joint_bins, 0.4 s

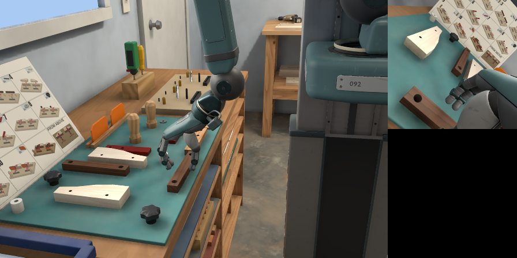R joints 92 53 137 -48 0, 58 -405 846, 0 0 -100, -4 -100 0, 42, tips 15 18 124, 24 75 125, 6 75 125. Torso joints 754. Base. Camera 832 -157 1284, -89 -24 -39, -25 97 -3

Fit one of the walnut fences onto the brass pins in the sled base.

128 141 122 120 125 112 128 128 128 128 128 128 128 128 128 128 128 128 128
